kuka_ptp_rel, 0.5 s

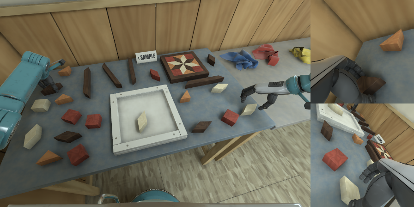R joints 58 71 -61 79 112 -56 -58, 494 -427 53, 0 1 -100, 62 78 0, 56, tips 15 11 124, 21 82 125, 4 82 125. L joints 61 33 -30 43 10 -73 65, 621 530 21, 0 1 -100, -41 -91 -1, 49, tips 15 -15 124, 21 -78 125, 4 -79 125. Torso joints 310. Base. Camera 142 0 518, 61 0 -80, 0 -100 0

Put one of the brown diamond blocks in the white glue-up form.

R: PTP_REL {A1 -0.08, A2 -0.10, A3 -0.03, A4 -0.14, A5 0.01, A6 0.06, A7 -0.11}
R: GRIP(55.5)
L: PTP_REL {A1 0.93, A2 1.16, A3 -2.57, A4 1.07, A5 2.26, A6 -1.07, A7 0.65}
L: GRIP(33.8)
L: SET_thumb({thumb_x 0.1, thumb_y -5.1, thumb_z 0.1})
L: SET_index({index_x -0.1, index_y 7.8, index_z 0.0})
L: SET_middle({middle_x 0.1, middle_y 7.8, middle_z 0.0})
SET_torso({t1 0.9})
